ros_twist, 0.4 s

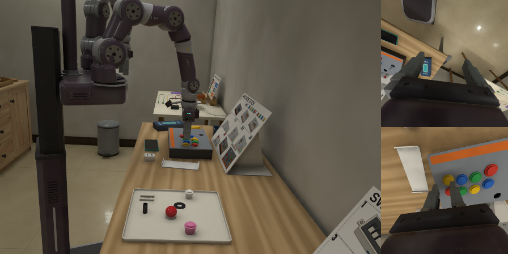R 399 -157 965, 0 0 -100, 33 94 1, 28. L 235 373 1169, 0 0 -100, 0 100 0, 94. Base. Camera -138 -1321 1380, 41 87 -28, 91 -41 7

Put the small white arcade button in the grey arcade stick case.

right_twist: {linear: {x: -0.076, y: -0.202, z: 0.026}, angular: {x: 0.00, y: 0.00, z: 0.00}}
right_gripper: {position: 0.028}
left_twist: {linear: {x: -0.001, y: -0.001, z: 0.000}, angular: {x: 0.00, y: 0.00, z: 0.00}}
left_gripper: {position: 0.094}
cmd_vel: {linear: {x: 0.000, y: 0.000}, angular: {z: 0.000}}
